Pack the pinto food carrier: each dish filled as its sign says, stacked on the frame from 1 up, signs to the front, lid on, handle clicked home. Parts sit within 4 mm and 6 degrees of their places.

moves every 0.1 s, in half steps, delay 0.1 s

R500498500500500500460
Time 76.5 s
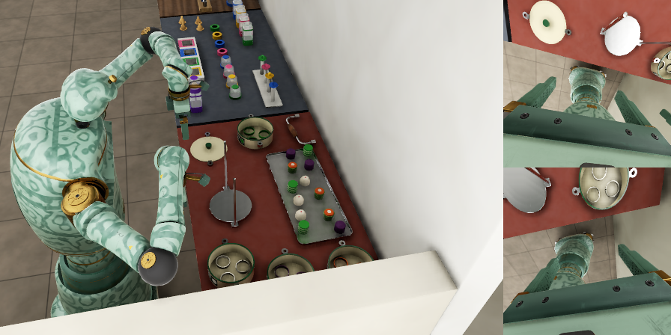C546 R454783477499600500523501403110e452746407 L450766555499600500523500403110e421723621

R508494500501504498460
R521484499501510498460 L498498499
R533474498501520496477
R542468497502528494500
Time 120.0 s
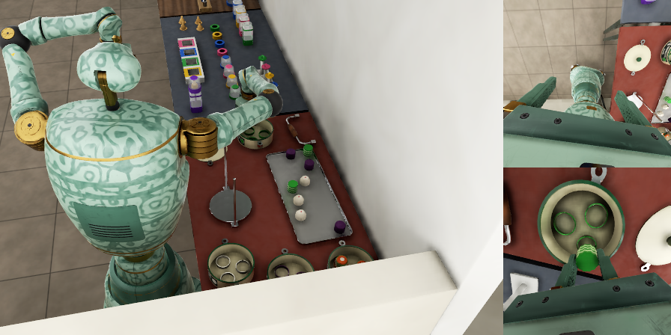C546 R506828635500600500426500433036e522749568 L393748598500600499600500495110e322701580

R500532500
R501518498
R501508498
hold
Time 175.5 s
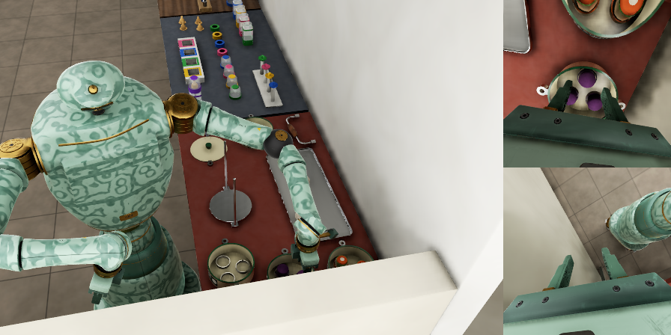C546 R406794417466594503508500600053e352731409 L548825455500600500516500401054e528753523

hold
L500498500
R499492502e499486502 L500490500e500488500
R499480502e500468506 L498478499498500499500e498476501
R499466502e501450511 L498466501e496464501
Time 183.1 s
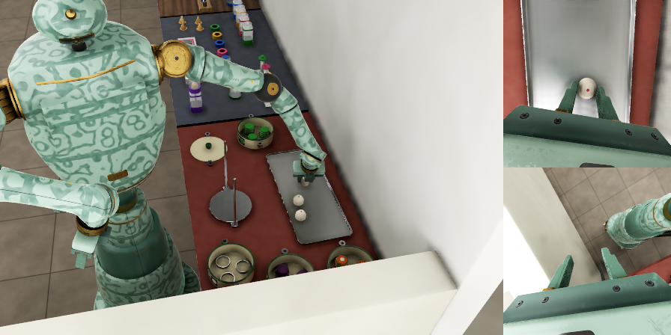C546 R406751417466594503508500600053e355677420 L559837561498594534600500503033e520727560

hold
L499474502
L497450497
L477438476500498500500
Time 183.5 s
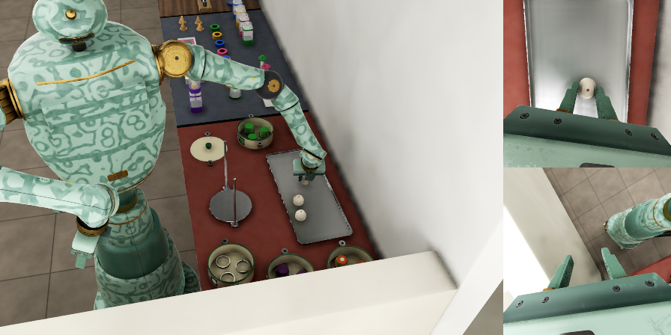C546 R406751417466594503508500600053e355677420 L559834561499594534600500503032e520725561

L457440452500494500500
L442456431500492500500
L432474418500490500500
L430482413499488502500
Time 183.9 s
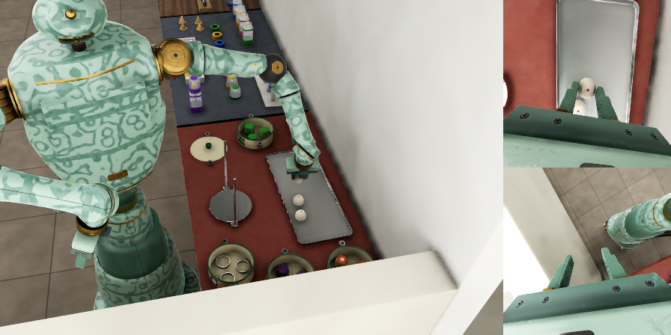C546 R406751417466594503508500600053e355677420 L550823550498594534600500507033e523714566

L430486413499486502500
L428488413500484500500
L428488413500484500500e504510460
L430490413500484500500
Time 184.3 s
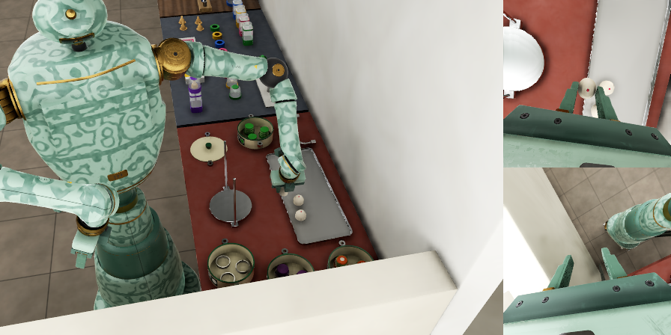C546 R406751417466594503508500600053e355677420 L534820531494594534598500518033e524715562

L430492413500484500500
L427496415499484502500
L428498413499484502500
L430502413500484500500
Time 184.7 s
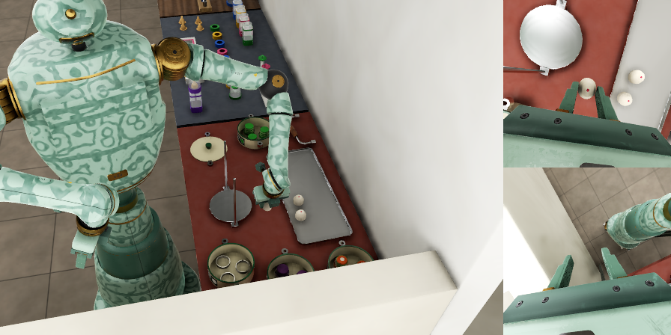C546 R406751417466594503508500600053e355677420 L519818513490594533596500529033e524719552

L430504413498484499500
L430506413498484499500
L430508413500484500500
L430508413500486500500
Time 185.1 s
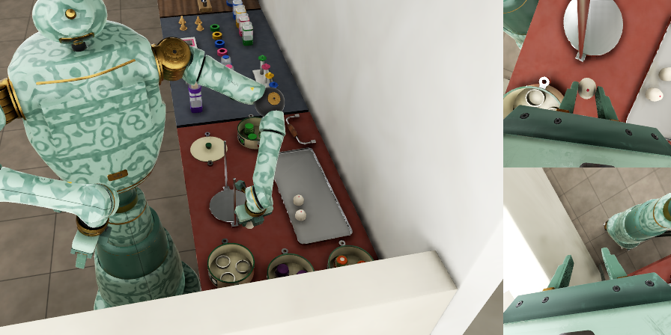C546 R406751417466594503508500600053e355677420 L503819494486594532591500541033e521725538

L429508415498488499500
L434508421498490499500
L442506429500492500500
L458504448500494500500
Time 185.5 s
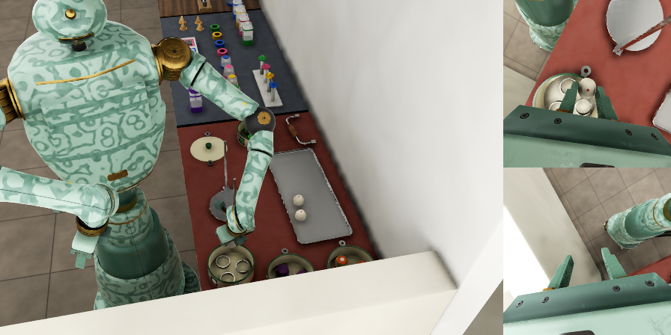C546 R406751417466594503508500600053e355677420 L489821477484594531587499549033e513732523

L473502468498496499500
L487502486
L497500497
hold
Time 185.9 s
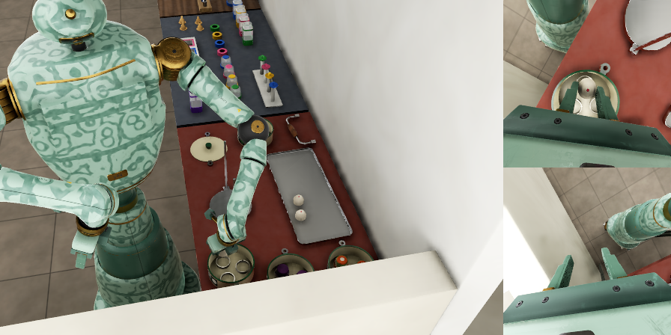C546 R406751417466594503508500600053e355677420 L483822471483594530586499551033e509734516

hold
hold
L500518500
L499536502
L498544501
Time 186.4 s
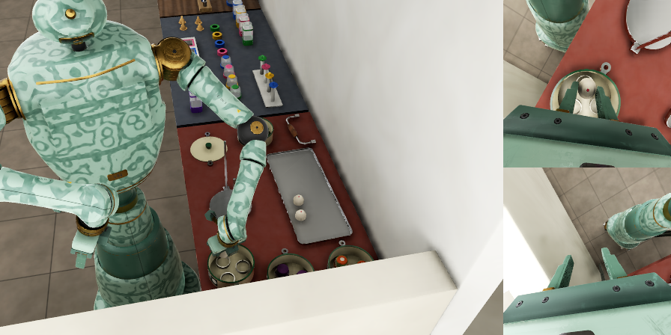C546 R406751417466594503508500600053e355677420 L484824471483594530586500551033e508735516

L500544500
L500538500
L500528500
L498522499
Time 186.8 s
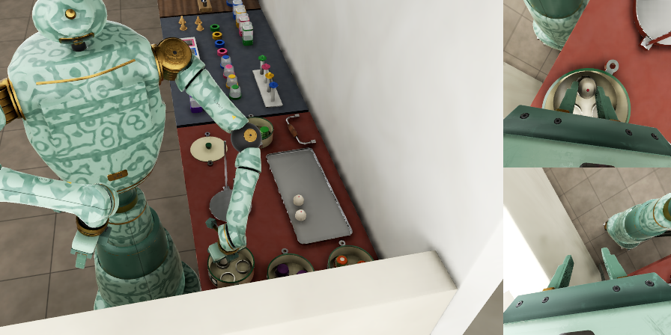C546 R406751417466594503508500600053e355677420 L484833471483594530586500551033e503740514

L500518500
L500510500
L500502500500500500514
hold
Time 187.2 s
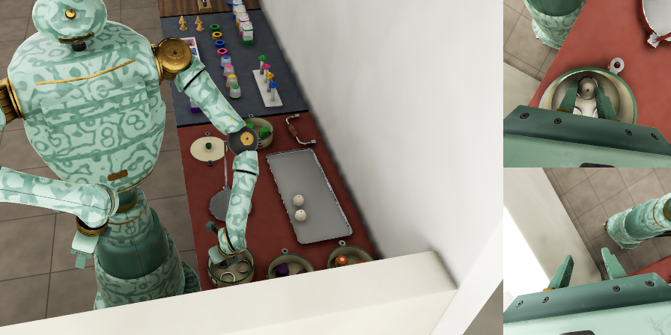C546 R406751417466594503508500600053e355677420 L483836471483594530586500551033e501742513

hold
hold
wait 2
L499474502
L503452505500500500507
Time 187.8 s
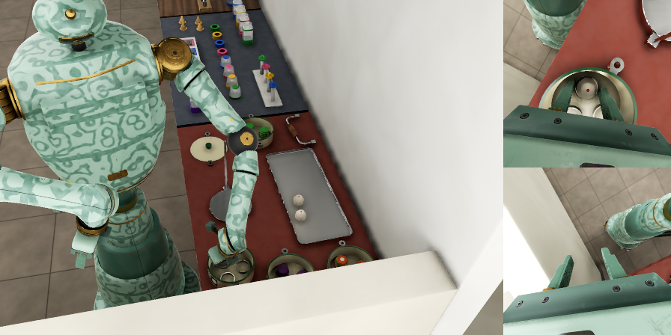C546 R406751417466594503508500600053e355677420 L483836471483594530586500551047e501742512

L524444525498502499500
L547450549
L565470569498502499500
L573490577498504499500
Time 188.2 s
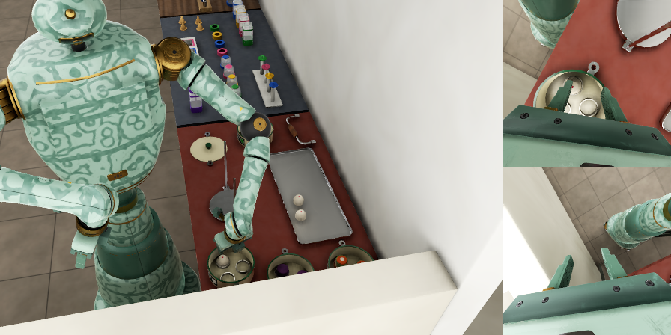C546 R406751416466594503508500600053e355677420 L491825477484594529587500550054e510735520

L578502580496506499500
L578504580497506497500
L578506580497506497500
L578506580495506497500
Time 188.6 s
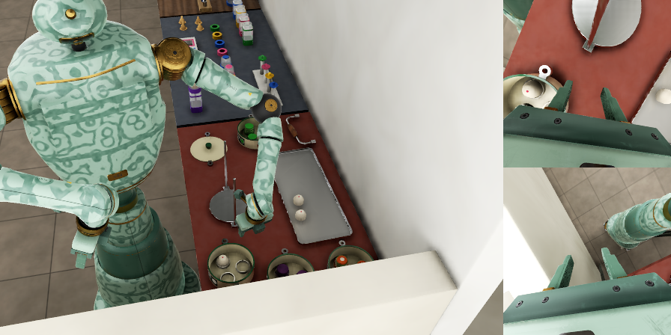C546 R406751417466594503508500600053e355677420 L507825494486595527589500546054e518729536

L578504580495506497500
L576504580495506497500
L579504578495506497500
L579504578494506498500
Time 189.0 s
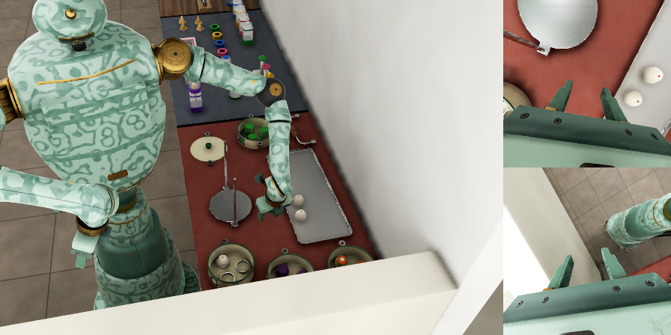C546 R406751417466594503508500600053e355677420 L525827511490597523591500542054e522724549

L578504580496506499500
L577504578497504497500
L572504573497504497500
L565504567497504497500
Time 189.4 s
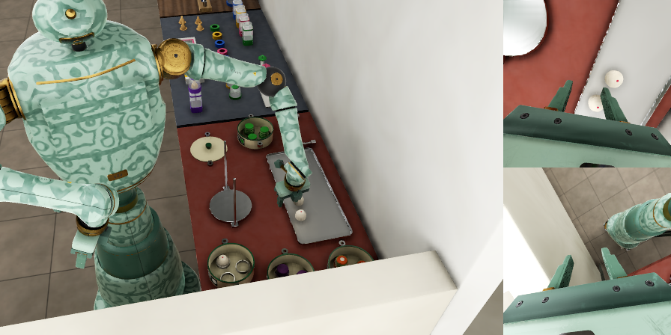C546 R406751417466594503508500600053e355677420 L542828527492598520592500539054e522721559

L549502550
L529500530498502499500
L513500514
hold
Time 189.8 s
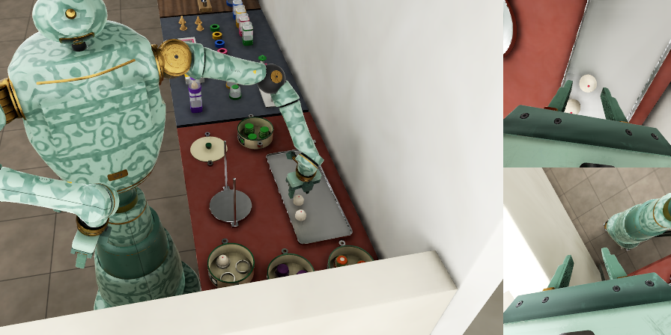C546 R406751417466594503508500600053e355677420 L551829536492598518593500537054e522720562

hold
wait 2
L498520499
L498540499
L500542500
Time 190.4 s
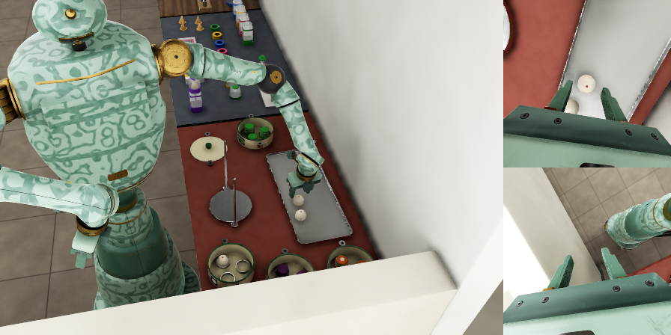C546 R406751417466594503508500600053e355677420 L551830537492598518593500537054e522722561

L500530500501498498500
L500516500
hold
hold
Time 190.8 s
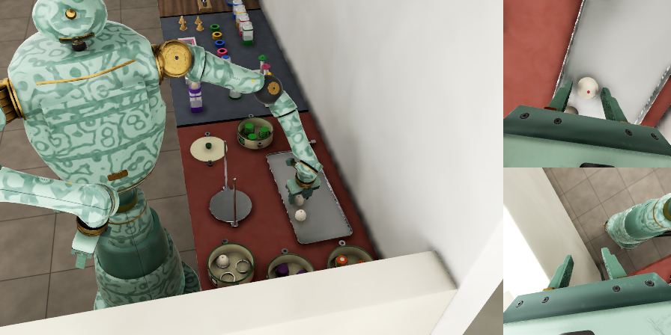C546 R406751417466594503508500600053e355677420 L551837536493598518592500538054e520727557

L500498500500502500478
hold
hold
hold
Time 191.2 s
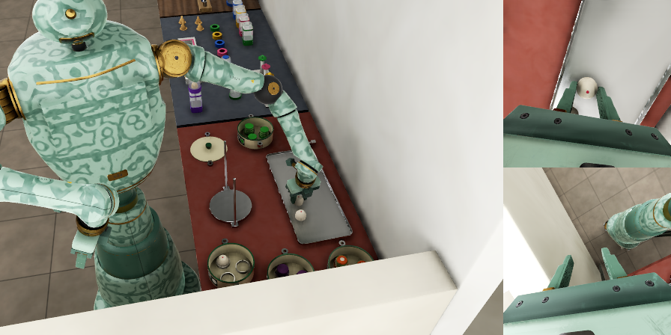C546 R406751417466594503508500600053e355677420 L551837536493598518593500537037e520727557

hold
hold
hold
L499476502
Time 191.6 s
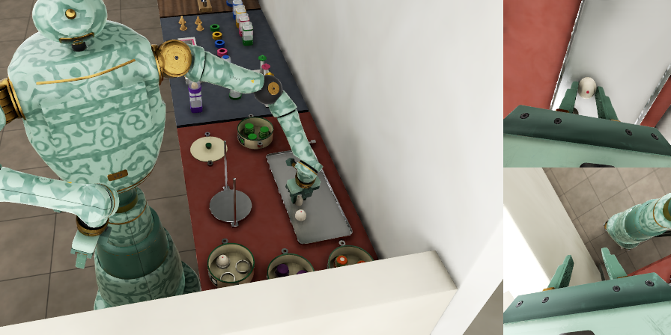C546 R406751417466594503508500600053e355677420 L551837536493598518593500537033e520727557

L497452497
L480438474500502500500
L461438451500506500500
L446454430500512500500
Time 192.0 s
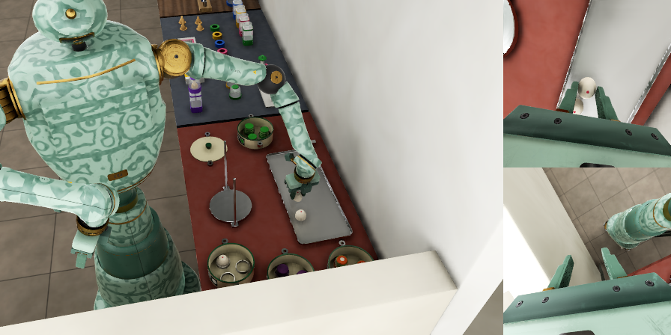C546 R406751417466594503508500600053e355677420 L548827533494598518593499536033e522720561

L439472418499516502500
L434482412501518502500
L434484412502518501500
L434488412500520500500
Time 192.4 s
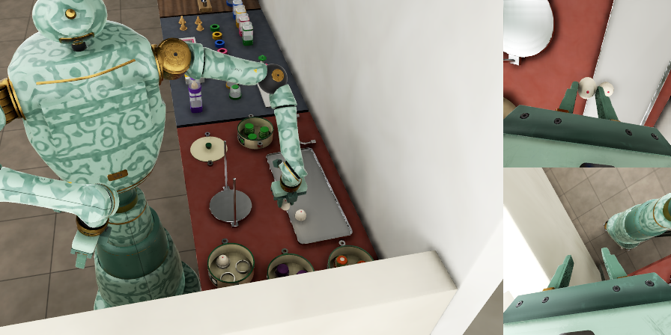C546 R406751417466594503508500600053e355677420 L535821516496598520597500524033e523718559

L434490412499522502500e499516442
L433492410499524502500e496516435
L434494411500524500500e492518430
L434498412500522500500
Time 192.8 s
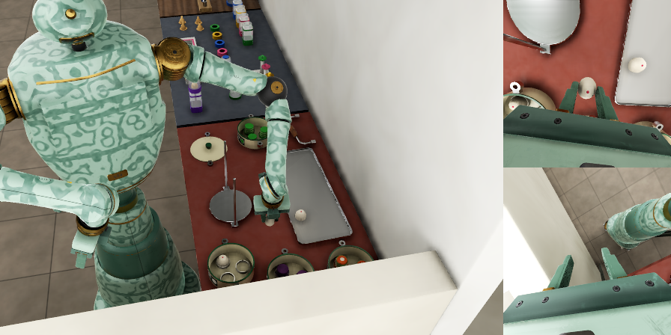C546 R406751417466594503508500600053e355677420 L521819497499598520600500508033e523721547

L434502412500522500500
L434506412500522500500
L434506412500522500500
L434508412500520500500
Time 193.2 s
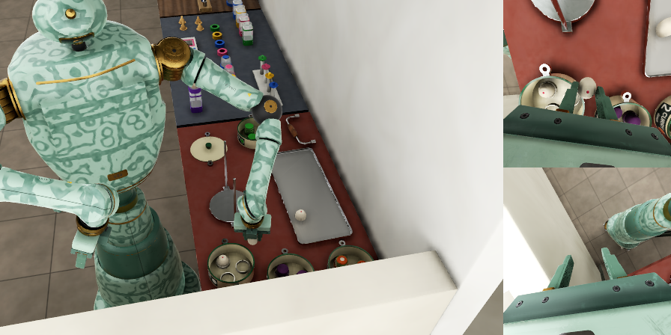C546 R406751417466594503508500600053e355677420 L506820478502598520600500491033e518726530

L436508413500520500500
L439508418498516499500
L446506428498514499500
L460506448
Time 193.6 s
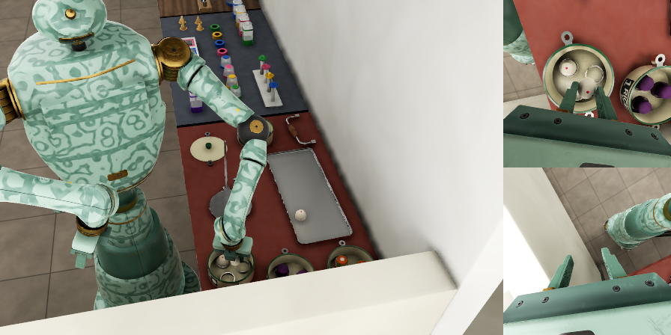C546 R406751416466594503508500600053e355677420 L493822460505598520598500478033e509731512

L475504469500504500500
L489502487
L497500497498502501500
hold
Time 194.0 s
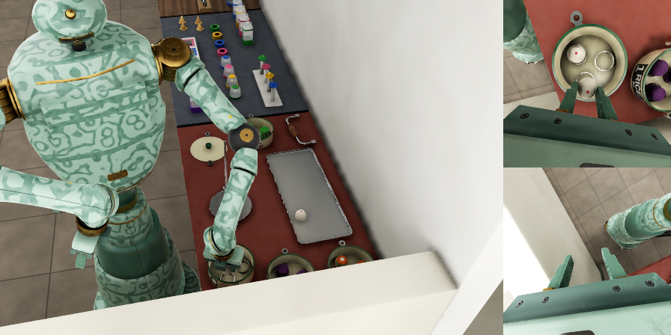C546 R406751416466594503508500600053e355677420 L488823454505598520597500475033e502732504

hold
L500498500
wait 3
L499516502501500498500
L498534501
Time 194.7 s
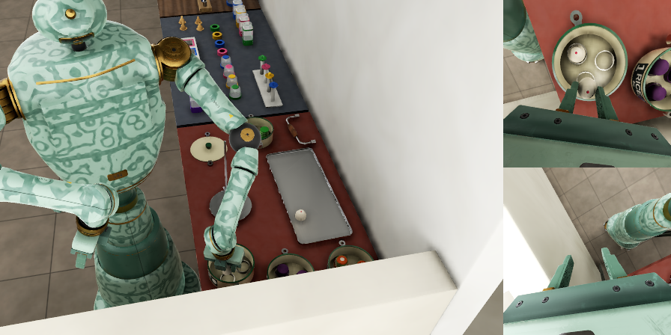C546 R406751417466594503508500600053e355677420 L488823454505598519597500474033e503732505

L498544501
L498542499
L499536502
L500528500
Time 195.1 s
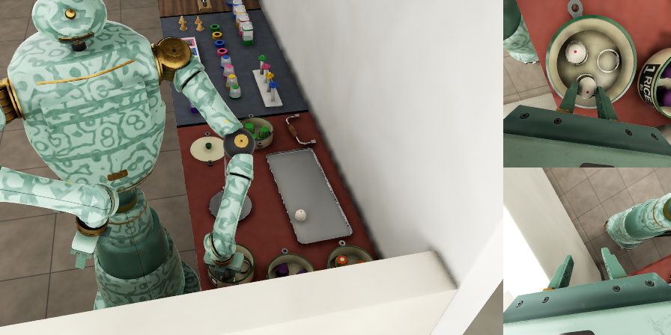C546 R406751416466594503508500600053e355677420 L488831454505598520597500475033e497737503

L500522500
L500516500
L498510499
L498502499500500500514
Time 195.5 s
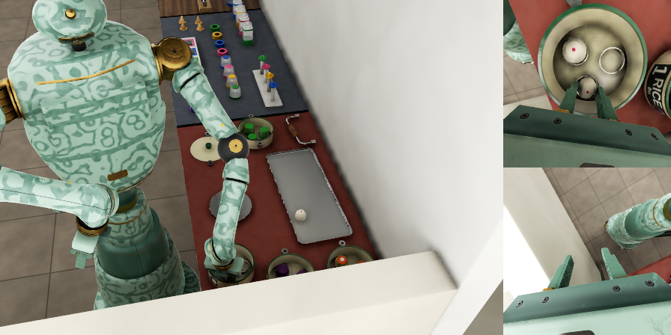C546 R406751416466594503508500600053e355677420 L488836454505598520597500475033e494740502

hold
hold
hold
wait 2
L499478502
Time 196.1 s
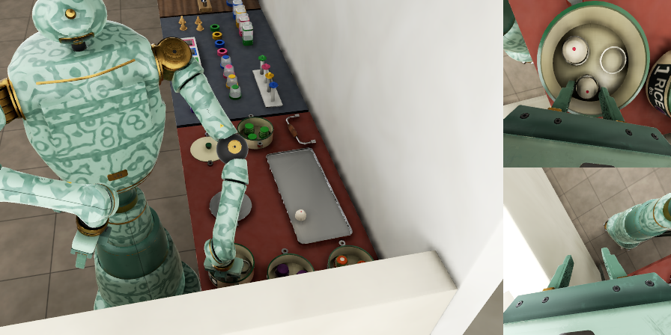C546 R406751417466594503508500600053e355677420 L488837454505598520597500475047e493740502

L503454505500500500507
L521444524500498500500
L543450548500496500500
L563468568499494502500
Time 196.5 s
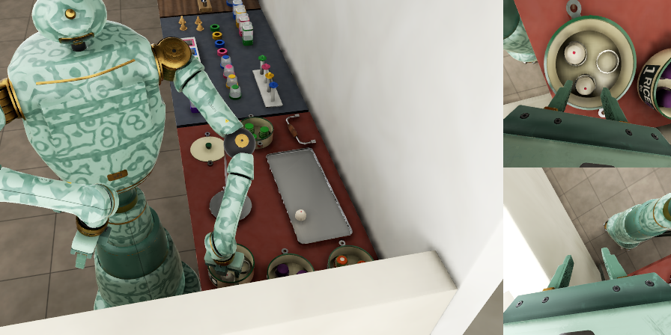C546 R406751416466594503508500600053e355677420 L489829456506598519597499475054e501735505

L573484577501492502500
L574494579502490501500
L572498579500488500500
L574500579500488500500
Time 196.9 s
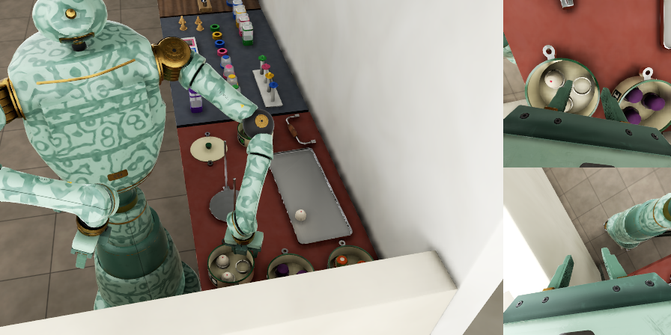C546 R406751417466594503508500600053e355677420 L504824471504598519598500480054e513730520

L574502579500488500500
L574504579502488501500
L575504577502488501500
L575504577500490500500
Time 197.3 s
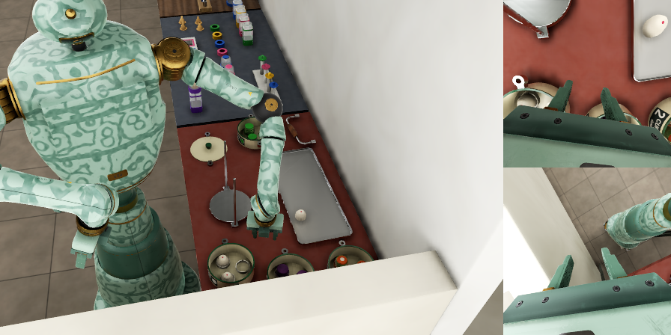C546 R406751417466594503508500600053e355677420 L521825488502598520599500489054e520727535

L575506577500490500500
L574508579500490500500
L573510577500490500500
L568508572500492500500
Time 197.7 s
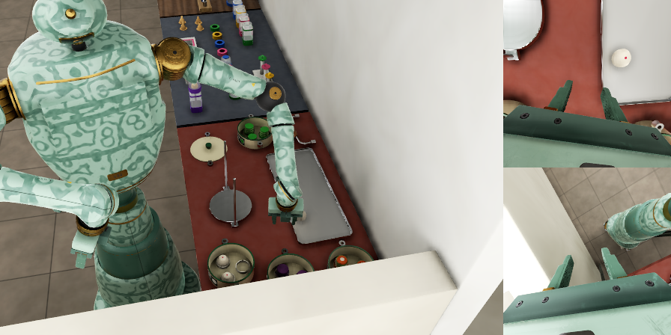C546 R406751417466594503508500600053e355677420 L537827504500598520600501497054e522724545

L562506564501494498500
L544504547501496498500
L527504530
L511502513500498500500
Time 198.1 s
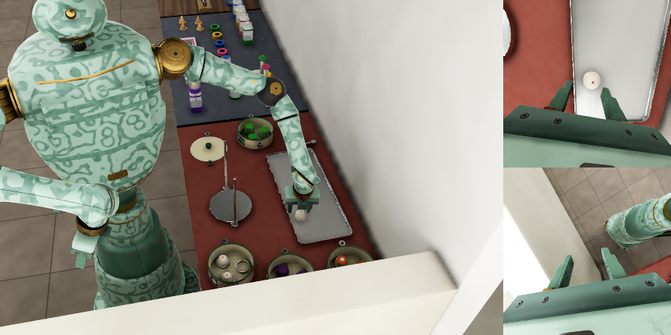C546 R406751417466594503508500600053e355677420 L550829517499598520600500502054e522724550

L503500503
hold
hold
hold
L498518499
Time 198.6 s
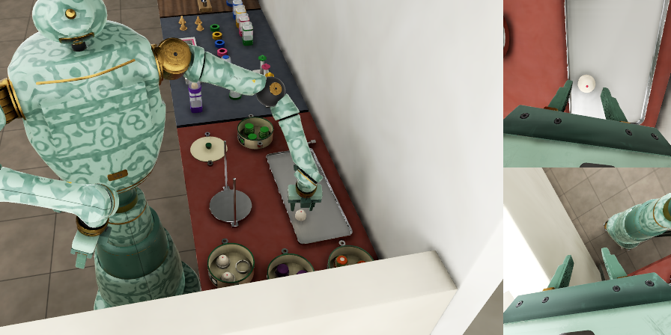C546 R406751417466594503508500600053e355677420 L552829519499598520600500503054e522724550

L498538499
L499540502
L502530501499500498500
L500516500
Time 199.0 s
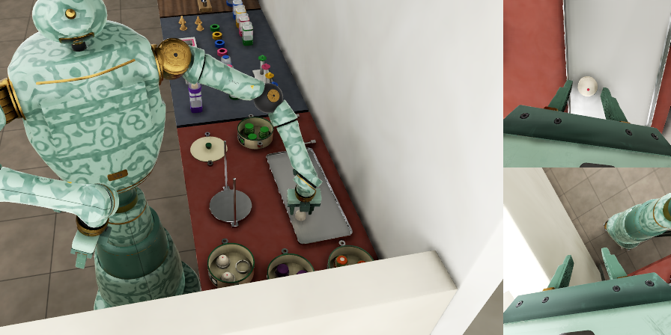C546 R406751417466594503508500600053e355677420 L551835519499598520600501503054e520729547

L500504500
hold
L500500500500500500478
hold
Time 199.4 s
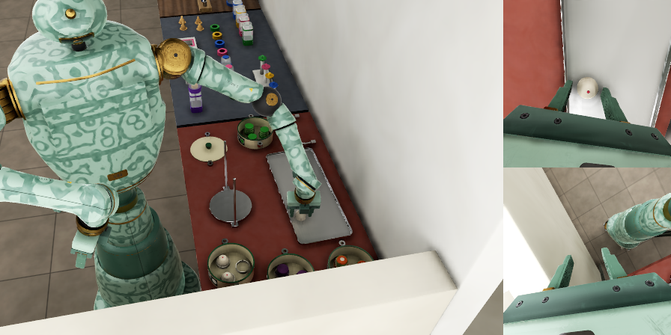C546 R406751417466594503508500600053e355677420 L551837519500598520600500503054e519731546

hold
hold
hold
hold
L499478502
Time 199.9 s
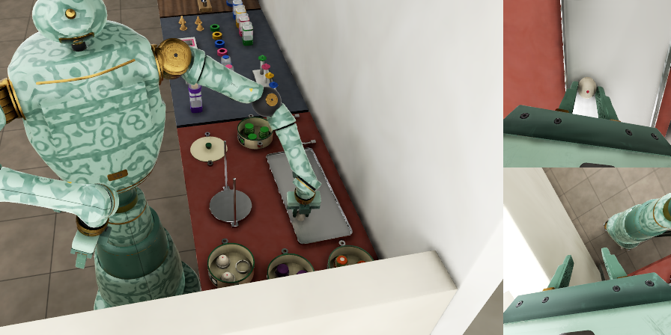C546 R406751417466594503508500600053e355677420 L551837519500598520600500503033e519731546

L496454499
L484440483500506500500
L467438467500514500500
L451450450502524501500
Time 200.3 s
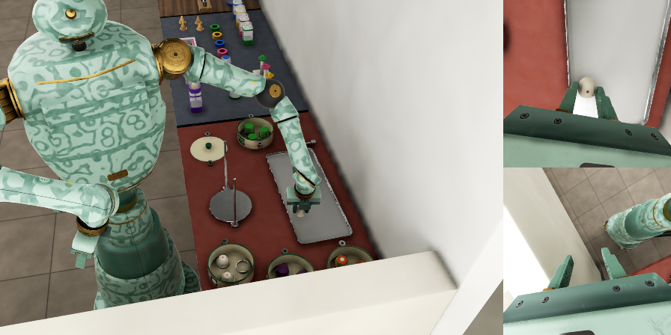C546 R406751417466594503508500600053e355677420 L550829517500598519600499501033e522724550

L443466442501530502500
L441480441499534502500
L446484445500536500500
L448488447502536501500
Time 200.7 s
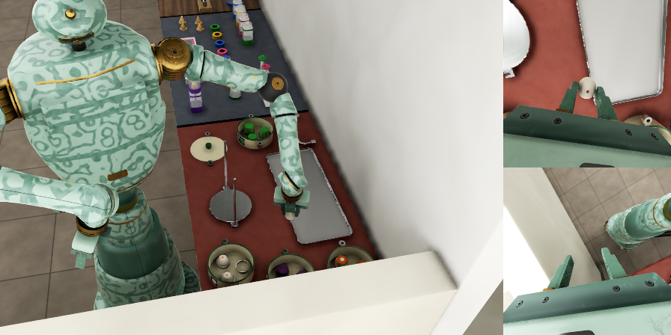C546 R406751416466594503508500600053e355677420 L539821506504598519598500480033e523720550

L450492448502534501500
L452496448499534502500
L453496449499534502500
L451498450500536500500
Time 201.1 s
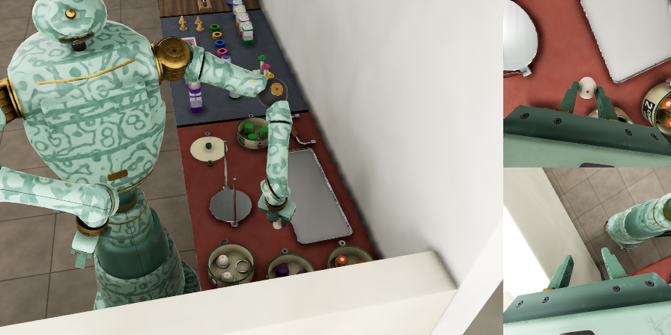C546 R406751417466594503508500600053e355677420 L528819495509598518590500456033e523721543

L451500450500536500500
L450504448500534500500
L450506446500534500500
L447506443500534500500
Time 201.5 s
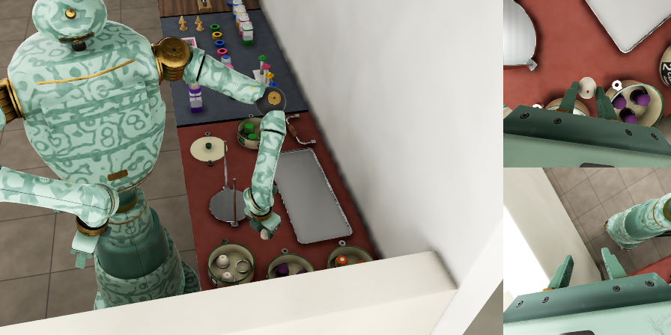C546 R406751417466594503508500600053e355677420 L518819484513598515575500434033e521723534

L445508440500534500500
L446510445500530500500
L451508450500524500500
L464504464500516500500
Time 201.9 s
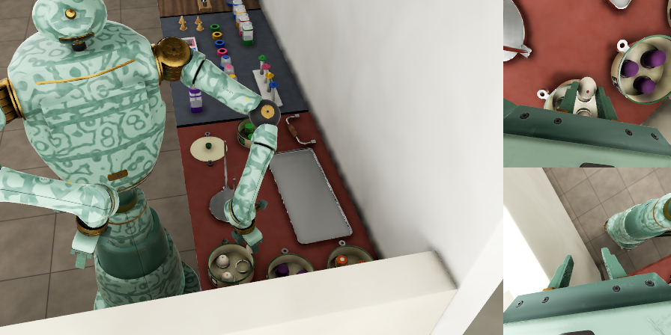C546 R406751417466594503508500600053e355677420 L506821472516598511556500417033e516726523

L477502477500510500500
L490502489
L497500497
hold
